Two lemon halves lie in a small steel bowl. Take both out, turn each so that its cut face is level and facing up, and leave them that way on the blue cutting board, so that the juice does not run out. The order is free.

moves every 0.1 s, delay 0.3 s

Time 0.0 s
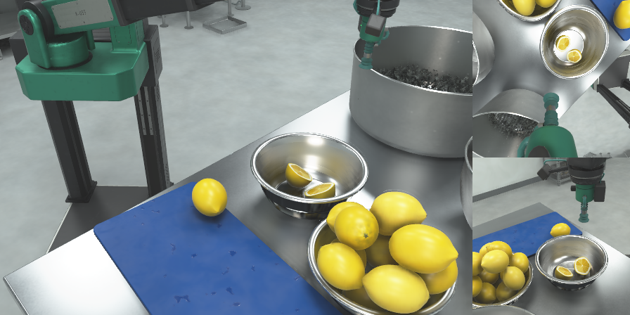C536 R560585437500600500400500501040e540544450

hold
R495502500499502499500
R488506500498504497500
R479512500497508494500
R472518499496511491500
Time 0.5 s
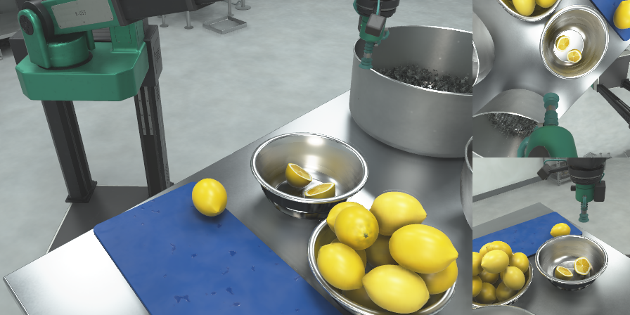C536 R560585437500600500400500502040e540544450

R469523498495513490500
R469528497495513489500
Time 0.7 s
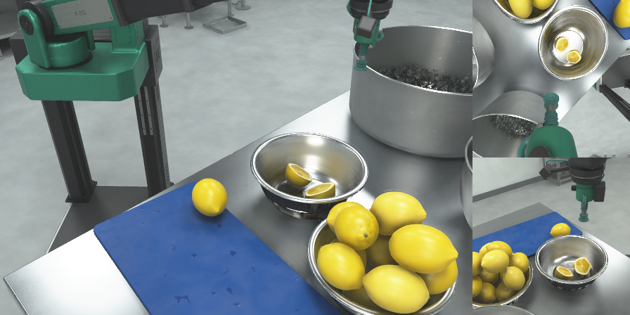C536 R557587437503600498400503505040e537545451

R473531497495514489500
R477533496494514490500
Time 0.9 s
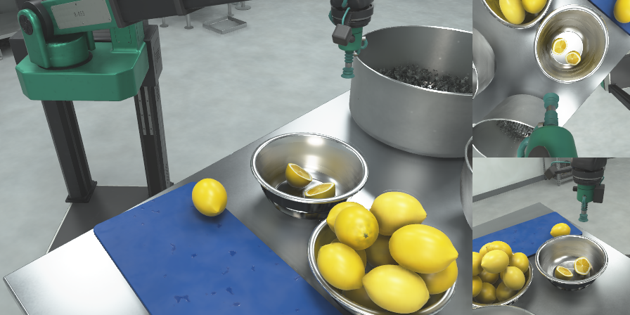C536 R551591437509599495401510514040e529548453

R482537495494514490500
R487538495494513489500
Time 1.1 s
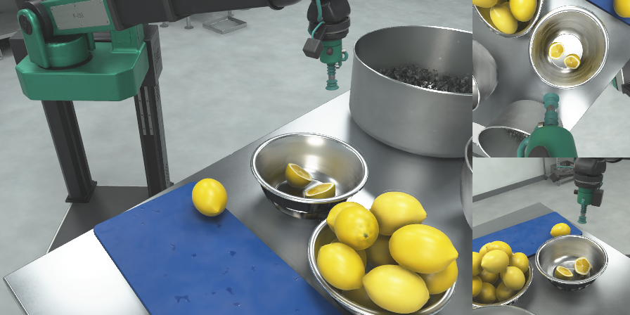C536 R545597436516598490404518523040e519554455

R492539495495513489500
R495540494495514489500
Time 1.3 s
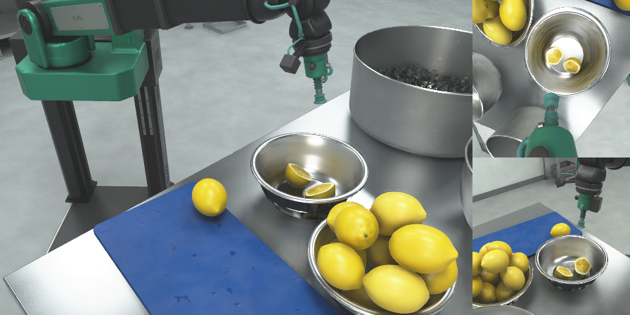C536 R540604435522596484409526532040e512561457

R499540494495514490500
R502540494494513490500
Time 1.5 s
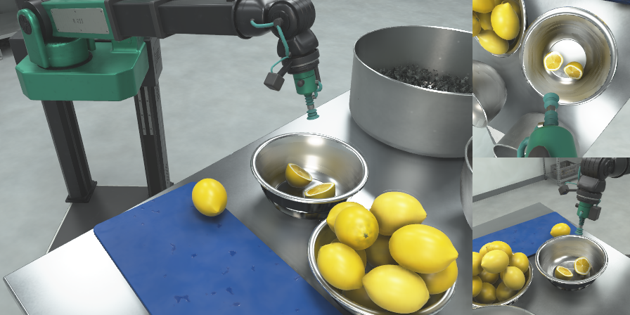C536 R538612434528593478415535539040e506570459

R503534495495511491500
R503524496497508494500
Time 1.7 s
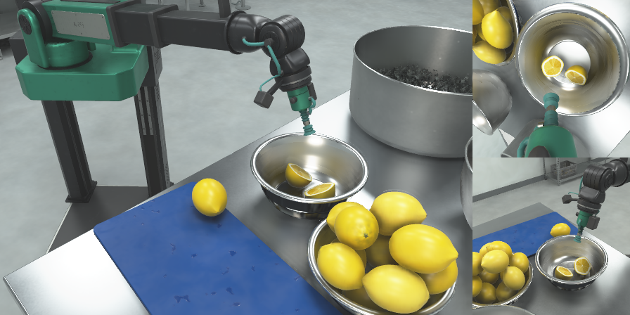C536 R537621433532590472422542546040e502578461

R502514497498505496500
R501507499
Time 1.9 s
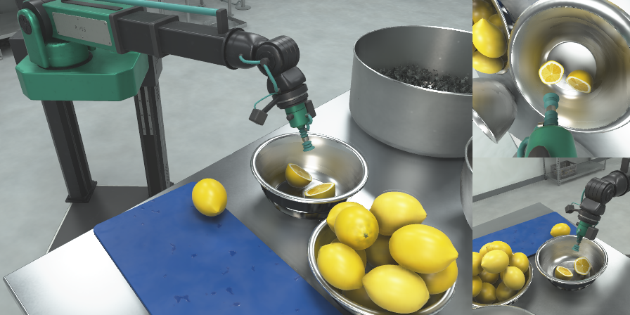C536 R538629431536587465429550551040e501587463

hold
hold
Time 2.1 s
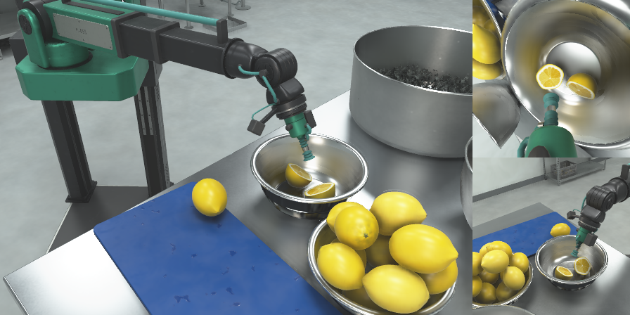C536 R538633431537585462434553553040e500593464

R500500499
R502505496
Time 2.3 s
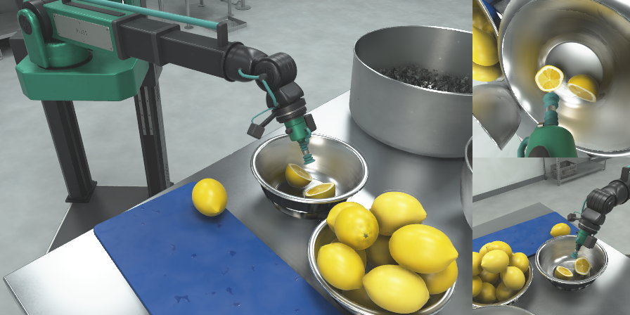C536 R538635431538584461435554554040e500595464

R505512493
R508519489
R510523486501500500460
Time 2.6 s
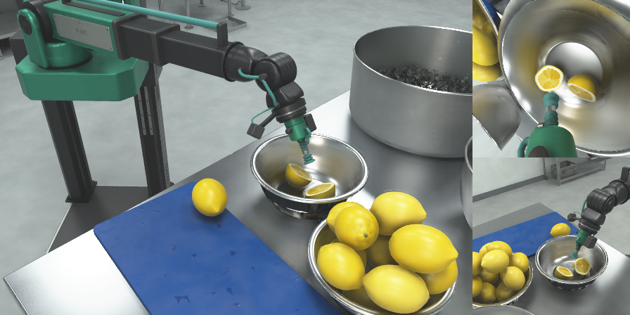C536 R538634431538584461435554554040e500595464

R509521488
R507515492
